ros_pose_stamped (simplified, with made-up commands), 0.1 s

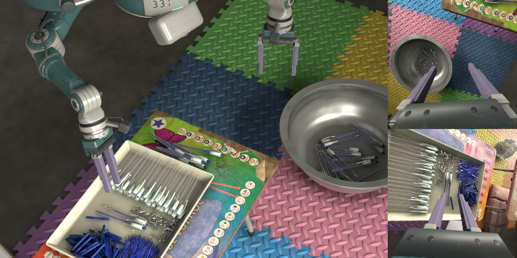R 531 -244 419, 46 7 -88, 74 -58 34, 30. L 291 267 444, 16 -4 -99, -40 -92 -2, 80. Camera 1512 -223 1709, -64 13 -76, 25 97 -5
right_pose: {position: {x: 0.5309, y: -0.2436, z: 0.4194}, orientation: {x: 0.860, y: 0.450, z: 0.227, w: 0.078}}
right_gripper: {position: 0.0301}
left_pose: {position: {x: 0.2907, y: 0.2671, z: 0.4440}, orientation: {x: 0.976, y: -0.203, z: 0.081, w: 0.005}}
left_gripper: {position: 0.0800}

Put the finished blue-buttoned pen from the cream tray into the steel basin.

right_pose: {position: {x: 0.5309, y: -0.2437, z: 0.3964}, orientation: {x: 0.860, y: 0.451, z: 0.227, w: 0.078}}
left_pose: {position: {x: 0.2903, y: 0.2674, z: 0.4211}, orientation: {x: 0.976, y: -0.203, z: 0.081, w: 0.005}}
